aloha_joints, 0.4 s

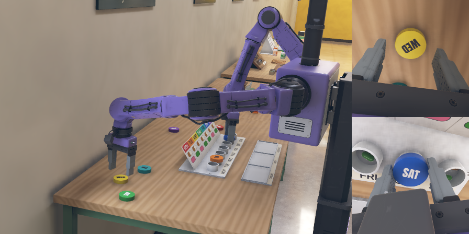R joints 142 6 8 128 -29 -20 10, 378 -215 33, 0 0 -100, 51 -86 0, 50. L joints 91 54 72 75 70 88 74, 576 384 40, 0 0 -100, 98 -17 0, 70. Torso joints 788. Base. Camera -182 1675 660, 38 -88 -27, -91 -42 6
[1.589, 0.941, 1.256, 1.300, 1.214, 1.529, 1.295, 0.75, 2.477, 0.099, 0.138, 2.240, -0.505, -0.346, 0.169, 0.54, 0.788, 0.000, 0.000, 0.000]

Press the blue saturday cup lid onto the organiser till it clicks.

[1.585, 0.928, 1.256, 1.282, 1.218, 1.531, 1.288, 0.75, 2.421, 0.082, 0.129, 2.213, -0.519, -0.308, 0.162, 0.39, 0.788, 0.000, 0.000, 0.000]
